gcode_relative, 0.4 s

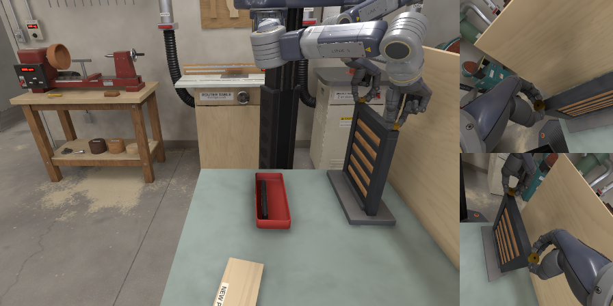R 573 -150 312, 0 0 -100, -25 97 0, 20, tips 15 29 124, 24 63 125, 7 65 125, -10 40 63, -21 39 57. L 381 -39 312, 0 0 -100, -34 -94 0, 19, tips 16 -28 124, 24 -62 125, 6 -62 125, -9 -40 63, -21 -39 57. Base. Camera 974 -790 578, -80 37 -47, 44 90 -3

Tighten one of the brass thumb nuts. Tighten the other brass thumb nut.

T1 G91 G1 X0.3 Y-0.6 Z0.0 A0.0 B0.2 C-25.8 S4.2
T1 M100 (thumb) 0.9 3.3 -1.1
T1 M100 (middle) -0.8 -1.7 -1.0
T1 M100 (ring) 0.2 -0.2 -3.5
T1 M100 (little) -0.1 0.1 -3.3
T2 G91 G1 X0.5 Y-0.8 Z0.0 A-0.3 B-0.1 C-25.9 S4.4
T2 M100 (thumb) -0.6 -0.2 0.0
T2 M100 (index) -0.7 2.0 -1.1
T2 M100 (middle) -0.3 1.1 0.0
T2 M100 (ring) -0.9 -0.3 -4.4
T2 M100 (little) -0.4 -0.8 -3.2
